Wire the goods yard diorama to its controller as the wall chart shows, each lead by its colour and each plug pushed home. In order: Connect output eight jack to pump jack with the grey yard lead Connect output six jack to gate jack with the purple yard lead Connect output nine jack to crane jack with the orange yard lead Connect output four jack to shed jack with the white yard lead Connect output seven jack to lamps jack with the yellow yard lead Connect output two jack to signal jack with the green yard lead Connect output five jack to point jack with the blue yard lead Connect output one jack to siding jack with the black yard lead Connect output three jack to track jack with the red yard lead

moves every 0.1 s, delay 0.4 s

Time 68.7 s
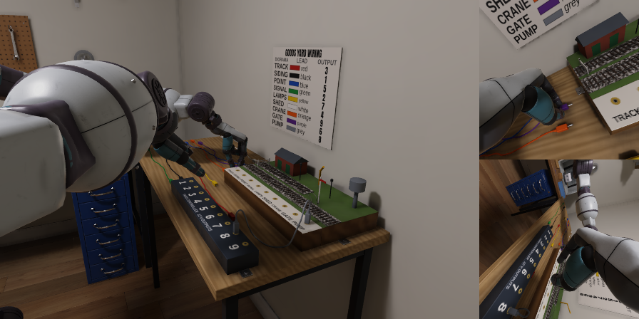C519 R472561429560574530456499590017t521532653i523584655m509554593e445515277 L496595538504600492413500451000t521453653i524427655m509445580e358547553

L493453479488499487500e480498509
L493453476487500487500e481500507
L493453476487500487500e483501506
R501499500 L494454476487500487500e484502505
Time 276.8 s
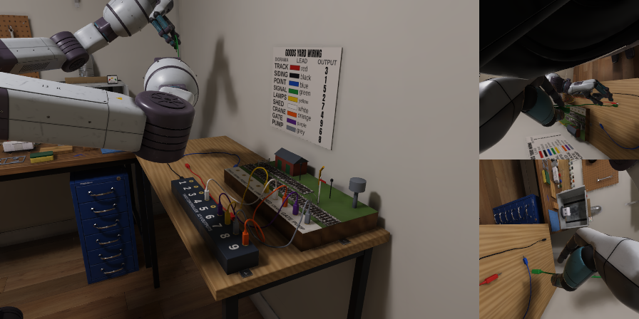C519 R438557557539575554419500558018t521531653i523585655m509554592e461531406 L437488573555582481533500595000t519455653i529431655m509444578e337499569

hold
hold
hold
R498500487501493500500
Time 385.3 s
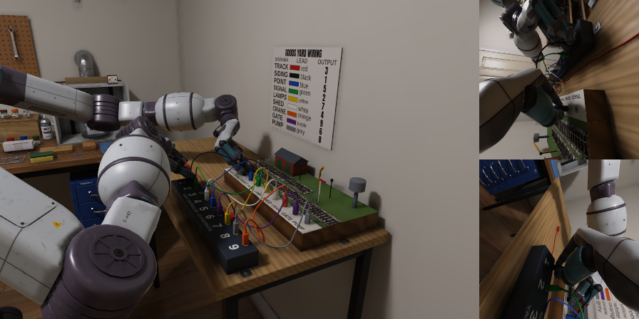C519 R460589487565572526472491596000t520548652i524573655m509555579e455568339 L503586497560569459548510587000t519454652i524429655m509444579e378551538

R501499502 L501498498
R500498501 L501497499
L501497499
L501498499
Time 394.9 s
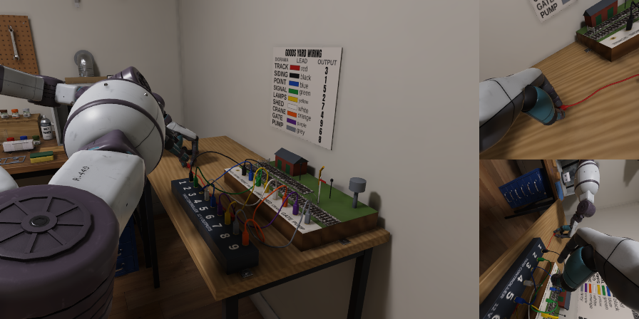C519 R459561455560574529457499590017t522532653i523585655m509554593e458539307 L449600547505600492411501455000t521454653i524426655m509446592e311536567

Lm500500496
L498504499m500500496
L499499499
L499491500m500500496
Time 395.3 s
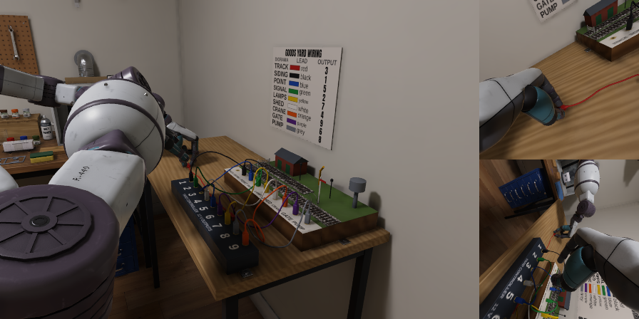C519 R459561455560574529457499590017t522532653i523585655m509554593e459539307 L449600547505600492411501455000t521453653i524427655m509446586e311536567

R500500500 L499481502
L498475505
L493475514502504499500m500499498
L488476525504509497500
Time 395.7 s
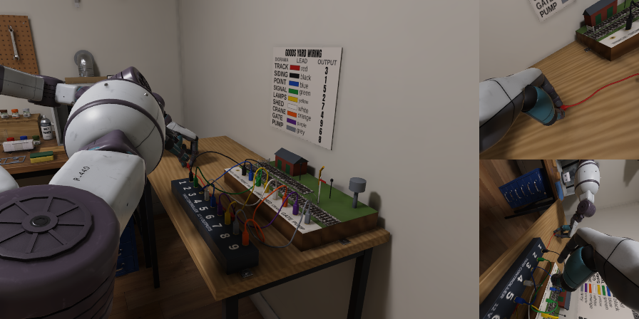C519 R459561456560574529457499590017t522532653i523585655m509554593e459539307 L449599547504600492411500455000t521453653i525427655m509446582e311536568

L483480534506513495500
L481484538507515494500
L481486540507516493500e465477501
L483485540507516493500e469477500
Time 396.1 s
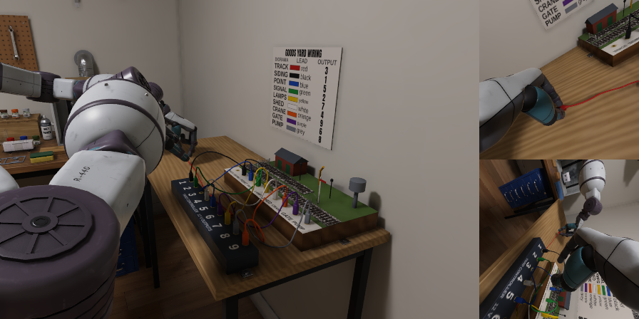C519 R460561455560574530457499590017t522532653i523585655m509554593e458539307 L446588553505600495408503460000t521453653i525427655m509445579e305530569

L486482541507516493500
L488480540507516493500
L491477540507516493500
L493475539507516493500
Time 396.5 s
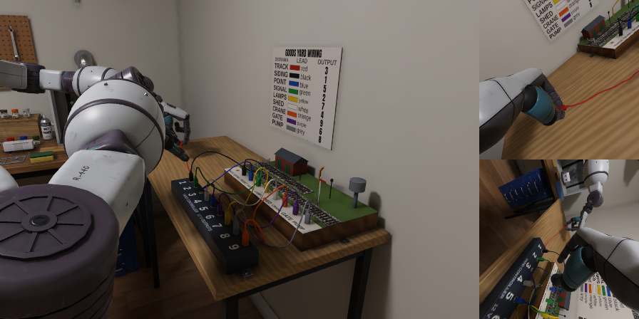C519 R459561455560574530457499590017t522532653i523585655m509554593e458539307 L438581570514599504402515483000t521453653i525427655m509445579e291521569

L494474538507517493500
L496474537508517493500
L496473538508516493500
L496473537508516494500
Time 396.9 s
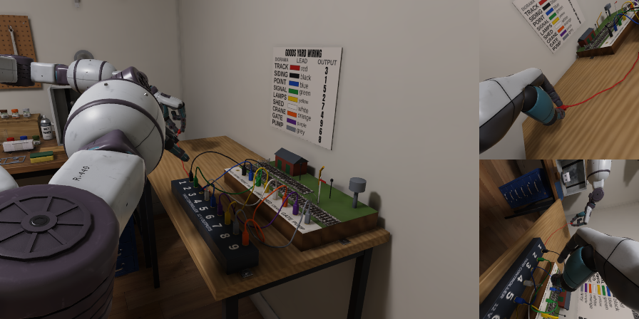C519 R459561455560574529457499590017t522532653i523585655m509554593e458539307 L434572587525596510403525509000t521453653i525427655m509445579e284516569

L496473537508517494500
L497473537508517494500
R500496500500499500500 L496474538508516493500e521505503
R500491501500498500500 L496474538508516494500e527504503
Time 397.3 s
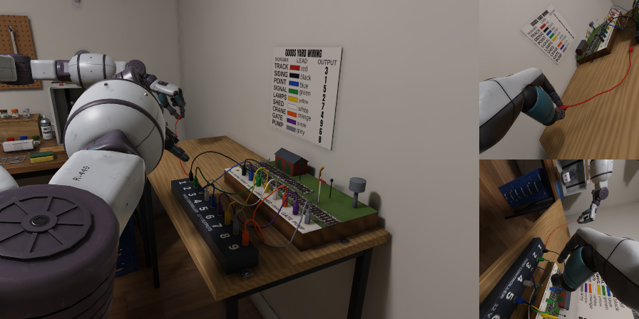C519 R459561455560574529457499590017t522532653i523585655m509554593e458539307 L432560603538592514411531535000t521453653i525427655m509445579e285516569

R499484505500497500500 L496473538508516494500e534505503
R498479512500496500500 L497473538508516494500e542503503
R495483521499495500500 L498473538508516494500t503487496i502515495m500499500e549497502
R493489529499495500500 L499471535509516495500
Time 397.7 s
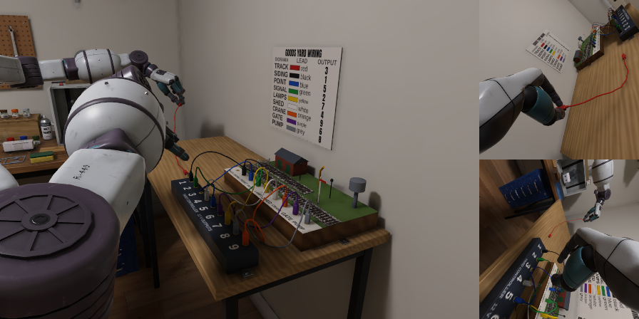C519 R459559456560574530456499590017t522532653i523585655m509554593e459538307 L431548619550586513426534559000t521453653i525427655m509445579e294519570

R492494532500496501500 L502468522509516495500
R493496532500496501500 L507465505508516495500
R492497531500495500500 L510469484509515495500
R492497532501495499500 L512476467509515495500
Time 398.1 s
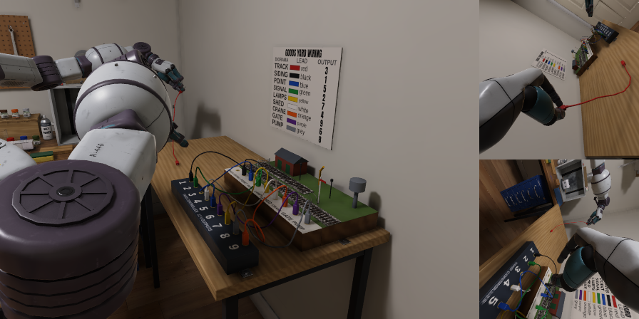C519 R457552464558574534450500586017t522532653i523585655m509554593e464536317 L429535635561578509447532578000t522454653i524427655m509444579e314518571

R491498532501495500500 L511483460509516495500e494502500
R491499533500495500500 L511486459508517495500e497500500
R492500533500496500500 L512488459507516494500e499501501
R492500532500496500500 L513488458507517494500
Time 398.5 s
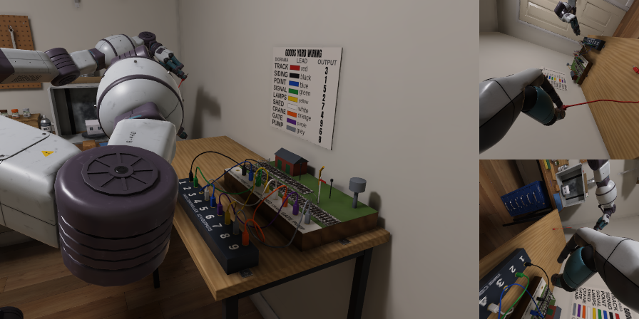C519 R454551478555574537444500583017t522532653i523585655m509554593e468537332 L434522629570571503469526592000t522454653i524427655m509444579e325514571

R492500532500495500500 L513487457508517494500
R492499532501495500500 L513486457508517494500
R492500532501495500500 L513487458507517494500
R492500532500495500500 L513486458506516494500e510500498
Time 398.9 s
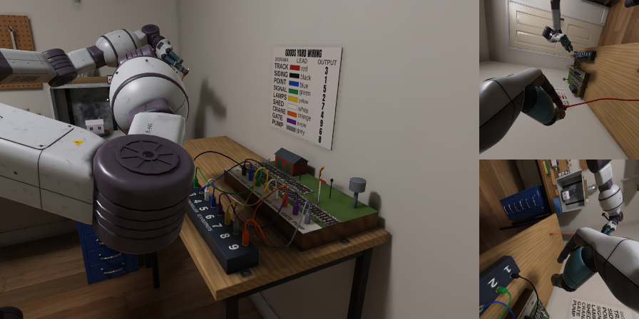C519 R450551492553575540439500579017t522532653i523585655m509554593e470538346 L439516612576565494494516599000t522454653i524427655m509444579e323515571

R491500534500495500500e500496533 L514486455505511496500e505499500
R491498536501495500500e499495534 L514483454503506498500e502499500
R490498537501495500500 L513477454e503498500
R490500537500495500500 L512470457e506494500
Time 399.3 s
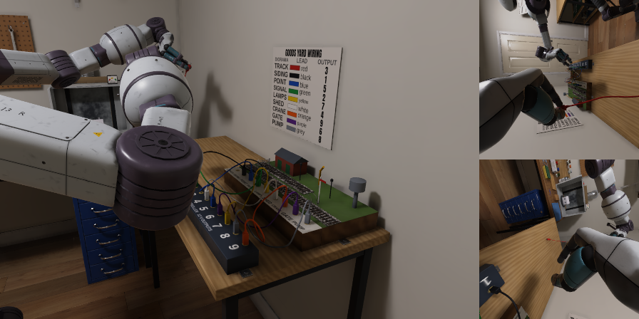C519 R446551506549575544433500574017t522532653i523585655m509554593e470538360 L445510593579559483519503598000t522454653i524427655m509444579e327515570

R491500538500494500500 L510461466e511489499
R491498538501494500500 L508453477e516483498
R491499538501495500500 L505448487e519480497
R490500537501495500500 L502447494e522475497
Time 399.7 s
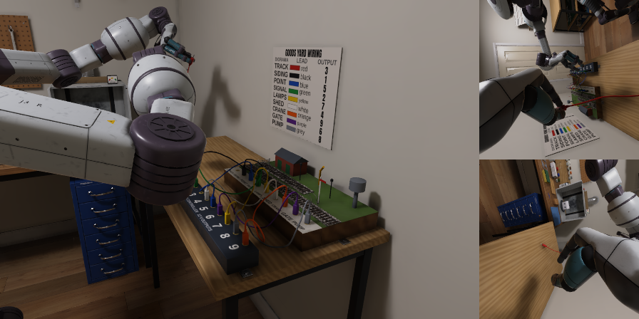C519 R442550522546575547428500569017t522532653i523585655m509554593e469536375 L451501574579559481524500597000t522454653i524427655m509444579e328514570

R491500535500495499500 L501449499e521473496
R492499531500495499500 L501455500e518476495
R495499519 L500473500e511485497
L500491500
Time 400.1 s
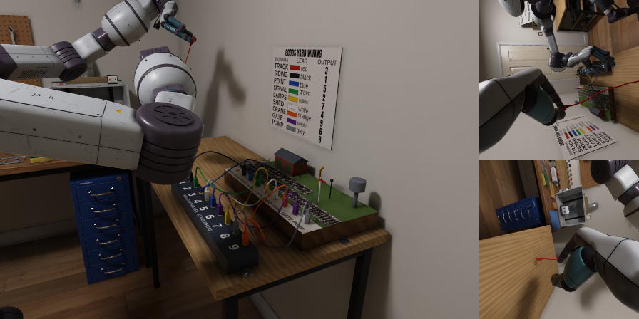C519 R438550538542575551423500563017t522532653i523585655m509554593e466534391 L453479567579559480524501597000t522454653i524427655m509444579e336506569

hold
hold
hold
hold
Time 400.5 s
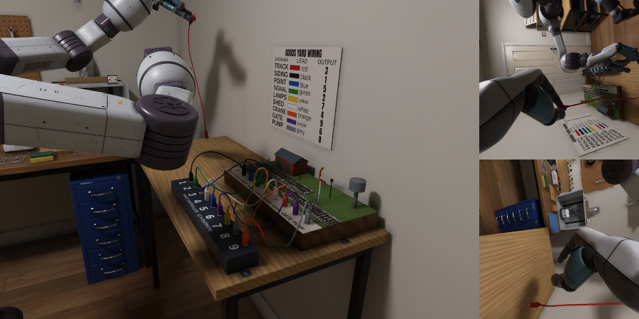C519 R435550547540575553420501560017t522532653i523585655m509554593e463532399 L453467567579558480524501597000t522454653i524427655m509444579e341499568

hold
hold
hold
R499500508500499500500 L500489500
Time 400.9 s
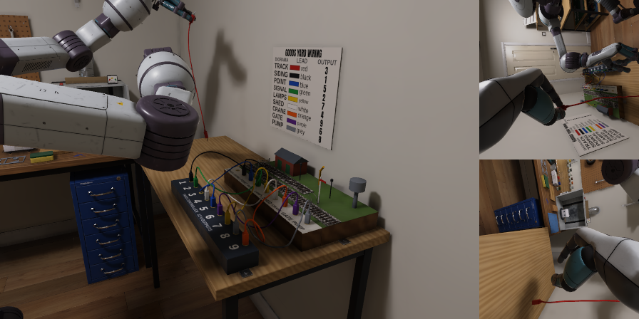C519 R435550547540575553420501560017t522532653i523585655m509554593e463533399 L453467567579558480524501597000t522454653i524427655m509444579e341499568

R497500515500498500500 L500479500
R496499512 L500482500
hold
R500500500
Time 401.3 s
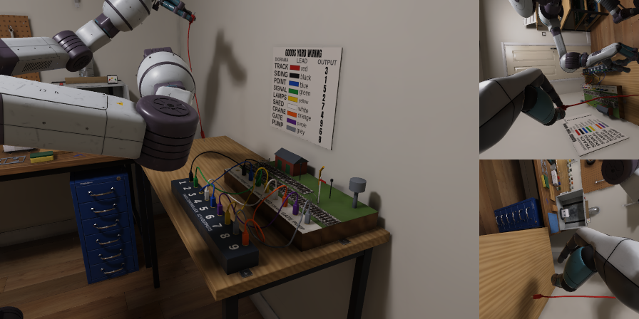C519 R435550548540575553420501560017t522532653i523585655m509554593e463533400 L453466567579558480524501597000t522454653i524427655m509444579e342498568

hold
hold
hold
hold
